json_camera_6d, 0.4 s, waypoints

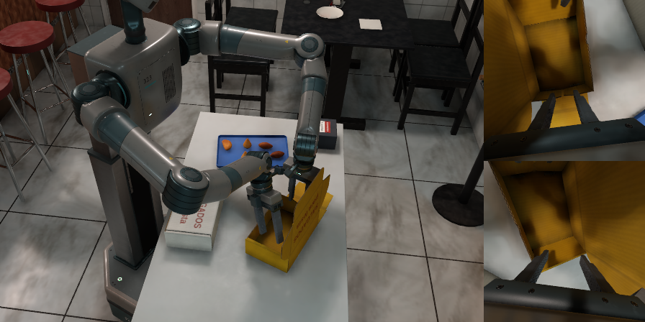R 96 240 1601, 18 91 37, 56 21 -80, 80. L 203 140 1755, -1 74 68, -84 -37 39, 46. Base. Camera 1371, 0 -74 -67
{"right": {"position": [0.096, 0.240, 1.601], "rotation": [0.806, -0.352, 0.476, 0.565, 0.215, -0.797], "gripper": 0.080}, "left": {"position": [0.203, 0.140, 1.755], "rotation": [-0.539, 0.565, -0.624, -0.842, -0.373, 0.390], "gripper": 0.046}, "base": [0.000, 0.000, 0.000]}

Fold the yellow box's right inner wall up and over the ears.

{"right": {"position": [0.087, 0.274, 1.612], "rotation": [0.693, -0.401, 0.598, 0.682, 0.098, -0.725], "gripper": 0.080}, "left": {"position": [0.203, 0.148, 1.765], "rotation": [-0.539, 0.568, -0.622, -0.842, -0.369, 0.393], "gripper": 0.047}, "base": [0.000, 0.000, 0.000]}
